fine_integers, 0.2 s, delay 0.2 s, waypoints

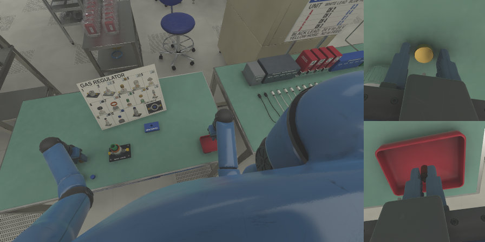R 342 -329 71, 0 0 -100, -17 -99 0, 11. L 525 400 20, 0 0 -100, -17 -98 0, 41. Base. Camera 91 -25 882, 45 -19 -87, -39 -92 0
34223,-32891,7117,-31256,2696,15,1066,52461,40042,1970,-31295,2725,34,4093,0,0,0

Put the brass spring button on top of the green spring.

34241,-32892,7115,-31314,2606,12,0,52496,40056,1707,-31322,2930,-31,93,7,37,6
